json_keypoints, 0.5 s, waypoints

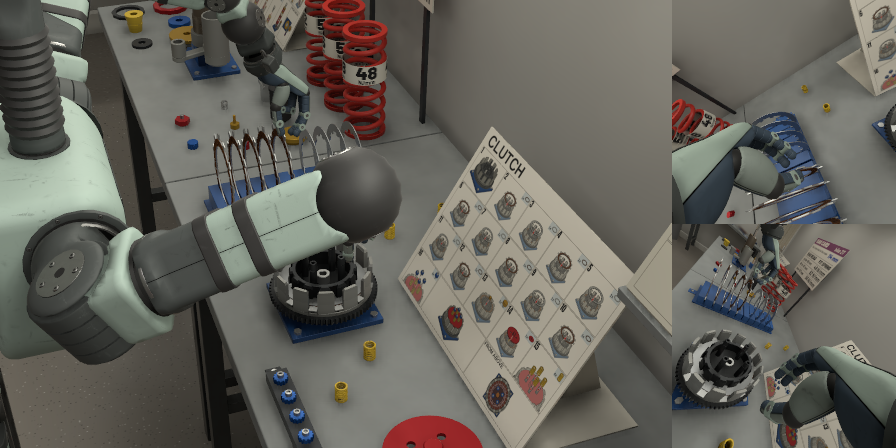R 453 51 193, -2 19 -98, 63 77 13, 30, tips 13 18 104, 20 60 105, 5 61 105, -8 34 56. L 459 406 192, -20 -27 -94, -92 -27 27, 13, tips 13 -26 104, 20 -52 105, 5 -52 105, -9 -34 55. Base. Camera 52 -1069 1054, 26 78 -57, 95 -32 -1
{"right": {"points": [455.9, 29.1, 310.9, 437.4, 32.5, 189.8, 468.5, 70.5, 196.3], "thumb": [12.7, 18.2, 104.3], "index": [19.6, 60.1, 105.1], "middle": [5.1, 60.6, 105.0], "ring": [-8.3, 33.9, 55.9]}, "left": {"points": [483.0, 437.4, 305.4, 443.7, 401.1, 196.7, 474.3, 410.0, 187.7], "thumb": [12.8, -26.2, 104.0], "index": [19.7, -52.1, 105.1], "middle": [5.1, -51.8, 105.4], "ring": [-8.6, -33.5, 55.3]}, "base": [0.0, 0.0, 0.000]}

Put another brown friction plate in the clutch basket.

{"right": {"points": [455.9, 29.0, 310.9, 437.4, 32.3, 189.9, 468.5, 70.3, 196.3], "thumb": [12.8, 18.4, 104.2], "index": [19.6, 60.1, 105.0], "middle": [5.1, 60.6, 104.8], "ring": [-8.4, 34.7, 55.4]}, "left": {"points": [464.3, 458.3, 319.3, 444.5, 454.9, 199.8, 477.9, 455.8, 198.9], "thumb": [12.8, -26.3, 104.0], "index": [19.5, -52.3, 105.3], "middle": [4.8, -52.2, 105.5], "ring": [-8.7, -34.3, 54.7]}}
